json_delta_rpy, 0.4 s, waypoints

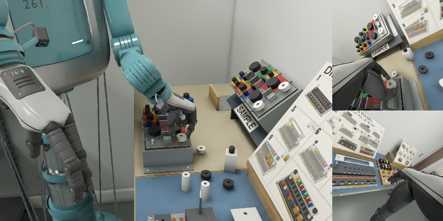R 507 -254 272, 0 0 -100, 100 0 0, 96, tips 15 -12 123, 21 106 124, 4 106 125. L 414 149 87, 0 0 -100, -28 -96 0, 17, tips 15 -24 124, 16 -70 125, 6 -43 74. Base. Camera 814 -390 512, -57 68 -46, 77 64 -1

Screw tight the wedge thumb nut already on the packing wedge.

{"right": {"position": {"x": 0.1, "y": 0.3, "z": -0.1}}, "left": {"position": {"x": -0.2, "y": 0.0, "z": -2.0}, "rotation": {"roll": 0.0, "pitch": 0.5, "yaw": 1.4}, "thumb": {"thumb_x": -0.1, "thumb_y": -1.1, "thumb_z": 0.0}, "index": {"index_x": -0.1, "index_y": 1.0, "index_z": 0.4}, "middle": {"middle_x": 0.2, "middle_y": 0.0, "middle_z": -0.1}}, "base": {"forward": -0.1, "left": 0.0, "turn_left": 0.0}}
